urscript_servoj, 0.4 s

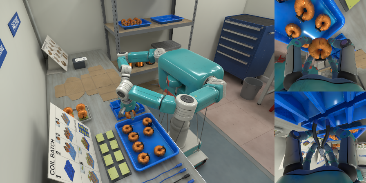R joints 67 58 -54 123 -112 56 161, 474 -84 893, 39 59 -70, -28 80 52, 42, tips 0 -33 122, 38 0 123, 0 22 121, -19 0 121. L joints 98 40 -73 74 -68 92 50, 510 94 933, -17 -18 -97, 98 -12 -15, 56, tips 0 35 123, 36 0 123, 0 -34 123, -33 0 123. Torso joints 323. Base. Camera 795 757 1604, -37 -73 -58, -88 47 -2
servoj([1.1612, 1.0075, -0.9393, 2.1393, -1.9494, 0.9763, 2.8020]) # right
rq_move(170) # right
set_thumb([0.000, -0.033, 0.122]) # right
set_index([0.038, 0.000, 0.123]) # right
set_middle([0.000, 0.022, 0.121]) # right
set_ring([-0.019, 0.000, 0.121]) # right
servoj([1.7114, 0.6948, -1.2685, 1.2950, -1.1791, 1.6054, 0.8685]) # left
rq_move(142) # left
set_thumb([0.000, 0.035, 0.123]) # left
set_index([0.036, 0.000, 0.123]) # left
set_middle([0.000, -0.034, 0.123]) # left
set_ring([-0.033, 0.000, 0.123]) # left
set_torso([0.323])
set_base([0.000, 0.000, 0.0000])

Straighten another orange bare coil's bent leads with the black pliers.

servoj([1.1608, 1.0065, -0.9397, 2.1396, -1.9500, 0.9764, 2.8027]) # right
rq_move(201) # right
set_thumb([-0.001, -0.023, 0.119]) # right
set_index([0.016, 0.013, 0.116]) # right
set_middle([-0.010, -0.010, 0.098]) # right
set_ring([0.016, 0.007, 0.091]) # right
servoj([1.7677, 0.5153, -1.2629, 0.9979, -1.1187, 1.5938, 1.0712]) # left
rq_move(173) # left
set_thumb([0.000, 0.015, 0.116]) # left
set_index([0.009, 0.000, 0.114]) # left
set_middle([0.000, -0.008, 0.113]) # left
set_ring([-0.009, 0.000, 0.113]) # left
set_base([0.000, 0.000, -0.0002])
